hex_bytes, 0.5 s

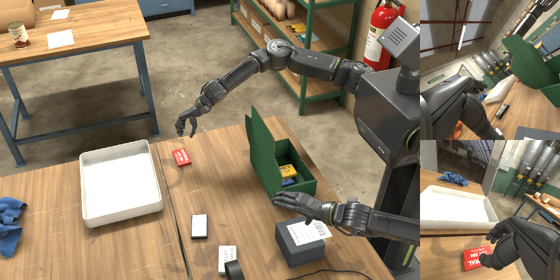R -152 982 1203, -13 94 -30, -94 -2 34, 29, tips 12 21 104, 18 61 105, 4 63 106, -11 66 102, -23 66 92. L 175 945 793, -48 81 34, 70 59 -41, 81, tips 13 20 98, 17 -98 100, 4 -99 100, -10 -100 97, -23 -94 81. Base. Camera 1915, -4 64 76, 100 6 0

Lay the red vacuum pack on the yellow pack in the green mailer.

82782D83580E7EE804D1980282E7FB8007A47FA8007A57FB8027B88018017A38007BA7FF82E7F68117F400080080080080080080080080080080080080080080080080F806804
